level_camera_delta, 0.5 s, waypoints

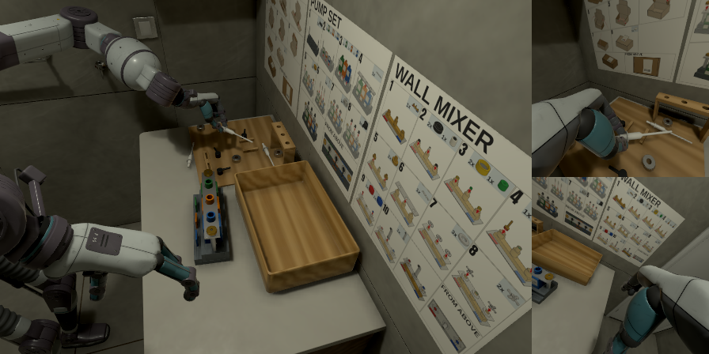R -184 500 264, 1 100 0, 99 -1 12, 119, tips 21 -14 152, 30 130 154, 6 130 154. L -143 698 999, 44 89 -12, -37 6 -93, 0, tips 22 -43 153, 24 -70 155, 9 -56 78. Camera 1711, 2 69 72, 100 -2 0

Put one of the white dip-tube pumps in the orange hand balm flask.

R501501500500500500500t500500500i500500500m500500500 L500458426533527514500t502488496i502512496m500500500
